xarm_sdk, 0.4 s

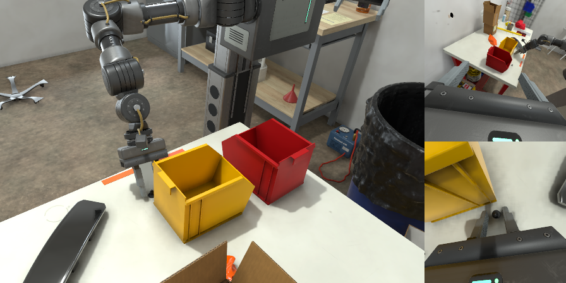R 344 -712 19, 53 -9 -84, -17 -98 0, 32. L 373 -27 378, 33 -86 -38, -94 -35 -2, 110. Camera 922 -1061 687, -58 55 -60, 63 77 8
right.set_servo_cartesian([343.5, -712.1, 18.5, -179.8, -32.8, -10.2])
right.set_gripper_position(247)
left.set_servo_cartesian([372.8, -26.9, 377.7, -177.6, -67.6, -71.9])
left.set_gripper_position(850)

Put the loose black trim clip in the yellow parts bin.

right.set_servo_cartesian([343.6, -712.2, 19.3, -179.9, -32.9, -10.1])
right.set_gripper_position(54)
left.set_servo_cartesian([372.5, -26.8, 377.8, -177.6, -67.6, -71.9])
